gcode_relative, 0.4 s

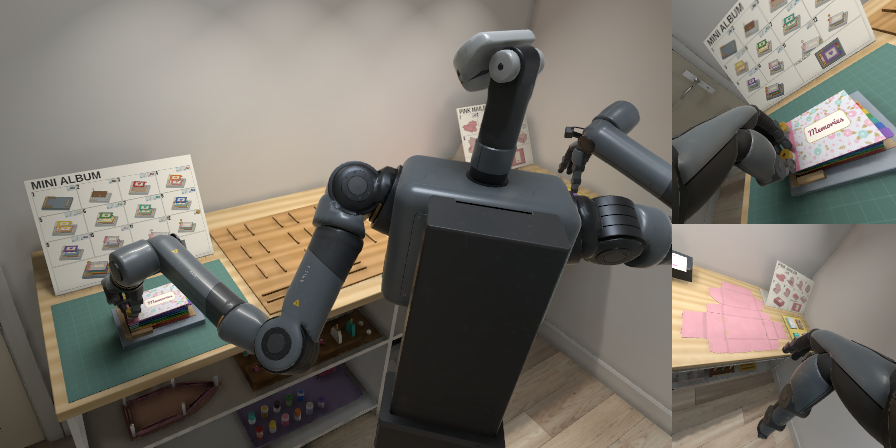R 537 -282 338, 0 0 -100, 100 0 0, 96, tips 17 -13 122, 29 106 123, 6 107 125, -18 107 121. L 10 696 84, -2 0 -100, -54 -84 1, 12, tips 17 -33 123, 25 -62 124, 6 -61 124, -13 -41 58. Base. Camera -699 115 847, 84 15 -52, 21 -97 7

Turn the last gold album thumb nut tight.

T2 G91 G1 X-0.8 Y0.1 Z-0.4 A0.0 B0.0 C-46.1 S0.0
